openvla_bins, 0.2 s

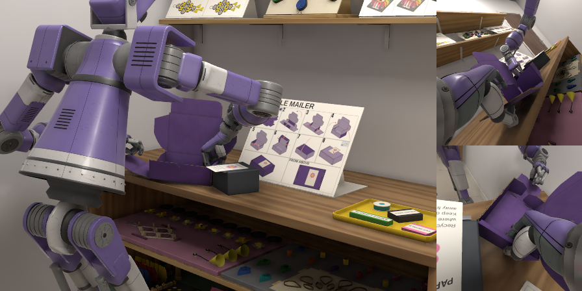R -11 88 2086, 11 98 17, -96 6 28, 4, tips 13 32 124, 23 51 125, 6 51 124, -10 43 56. L -286 54 2146, 66 73 18, -75 62 22, 26, tips 16 -18 107, 16 -76 108, 6 -43 74, -10 -40 66. Base. Camera 524, 0 -98 -19

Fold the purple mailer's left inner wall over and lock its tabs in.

128 128 128 128 128 128 0 128 128 128 128 128 128 128 128 128 128 128 128 133 128 127 128 128 128 68 128 128 128 128 128 128 128 128 128 128 128 128 128 128 128
